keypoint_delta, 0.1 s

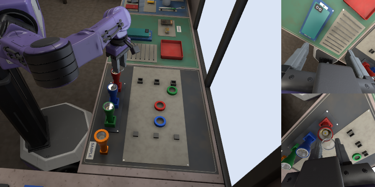R -61 575 645, 1 100 0, 54 -1 84, 35. L 5 491 1020, 0 100 0, 35 0 -94, 94. Base. Camera 722, 3 75 66, 100 -4 0

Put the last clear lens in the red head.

R484504504500500505495501498 L500500500 B500500500
